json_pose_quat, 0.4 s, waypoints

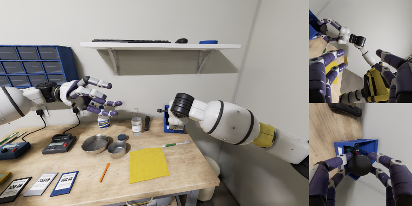R 909 -9 135, 81 5 -58, 58 4 81, 51, tips 30 -39 232, 29 37 232, -29 41 233, -29 -42 233. L 631 296 337, -4 -100 -6, -58 -2 81, 110, tips 29 68 235, 29 -68 234, -29 -68 235, -29 68 235. Camera 171 15 526, 91 15 -37, 16 -99 0
{"right": {"position": [0.909, -0.009, 0.135], "rotation": [0.312, 0.607, 0.651, 0.332], "gripper": 0.051, "thumb": [0.030, -0.039, 0.232], "index": [0.029, 0.037, 0.232], "middle": [-0.029, 0.041, 0.233], "ring": [-0.029, -0.042, 0.233]}, "left": {"position": [0.631, 0.296, 0.337], "rotation": [0.658, 0.688, -0.236, 0.195], "gripper": 0.110, "thumb": [0.029, 0.068, 0.235], "index": [0.029, -0.068, 0.234], "middle": [-0.029, -0.068, 0.235], "ring": [-0.029, 0.068, 0.235]}}

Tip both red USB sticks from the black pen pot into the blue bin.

{"right": {"position": [0.931, -0.008, 0.136], "rotation": [0.262, 0.630, 0.677, 0.277], "gripper": 0.036, "thumb": [0.029, -0.035, 0.231], "index": [0.030, 0.029, 0.230], "middle": [-0.028, 0.028, 0.230], "ring": [-0.028, -0.026, 0.229]}, "left": {"rotation": [0.658, 0.688, -0.235, 0.195], "index": [0.029, -0.068, 0.235], "ring": [-0.029, 0.067, 0.234]}}
